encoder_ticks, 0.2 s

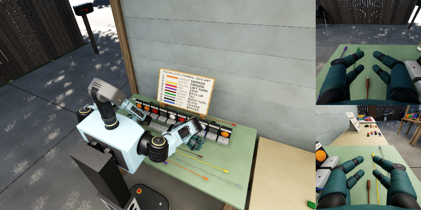R joints 78 19 -134 80 -118 111 75, 428 -341 134, 0 -95 -31, -100 0 0, 19, tips 19 -18 131, 19 17 131, -19 18 131, -19 -18 131. L joints 77 13 -133 77 -114 112 77, 426 302 134, 0 95 -32, 100 0 0, 19, tips 19 18 131, 19 -17 131, -19 -18 131, -19 18 131. Torso joints 820. Base. Camera -274 -496 1154, 62 42 -66, 49 -87 -9
2933,2261,524,2957,706,3309,2905,19,19,-18,131,19,17,131,-19,18,131,-19,-18,131,2926,2197,533,2925,751,3324,2919,19,19,18,131,19,-17,131,-19,-18,131,-19,18,131,820,0,0,2048

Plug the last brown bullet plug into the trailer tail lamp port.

2924,2256,522,2944,703,3303,2904,19,19,-17,131,19,17,131,-19,18,131,-19,-17,131,2916,2191,532,2911,749,3319,2917,19,19,18,131,19,-17,131,-19,-19,131,-19,17,131,820,0,0,2048
